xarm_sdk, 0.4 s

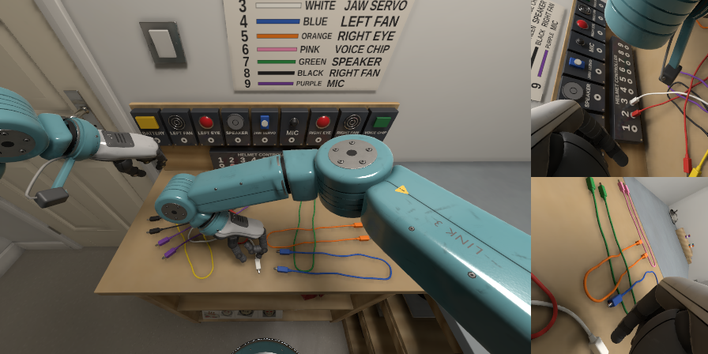R 352 35 42, -33 -8 -94, 22 -98 0, 11, tips 15 29 124, 15 66 126, 6 43 74. L 490 267 197, 35 24 -91, -58 82 0, 11, tips 16 -28 124, 15 -65 125, 7 -43 74. Base. Head 0 46. Camera 178 0 493, 70 0 -72, 0 -100 0
right.set_servo_cartesian([352.4, 34.9, 41.9, 179.9, 20.0, 12.6])
right.set_gripper_position(97)
right.move_thumb(14.9, 28.7, 124.0)
right.move_index(14.9, 65.7, 125.7)
right.move_middle(6.4, 43.4, 74.2)
left.set_servo_cartesian([489.8, 267.5, 196.8, -179.9, 25.1, -144.7])
left.set_gripper_position(97)
left.move_thumb(15.6, -28.4, 124.3)
left.move_index(15.1, -65.3, 125.5)
left.move_middle(6.7, -43.4, 74.3)
base.move(0.0, 0.0, 0.0)
head.move(0.0, 45.9)

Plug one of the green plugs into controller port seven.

right.set_servo_cartesian([352.5, 34.8, 60.0, 179.9, 20.2, 12.6])
right.set_gripper_position(93)
right.move_thumb(15.0, 28.4, 124.0)
right.move_index(14.8, 66.2, 125.7)
right.move_middle(6.3, 43.6, 74.3)
left.set_servo_cartesian([489.8, 267.5, 197.0, -179.9, 25.1, -144.7])
left.set_gripper_position(96)
left.move_thumb(15.8, -27.7, 124.3)
left.move_index(15.0, -65.0, 125.4)
left.move_middle(6.6, -43.6, 74.3)
head.move(0.1, 45.9)
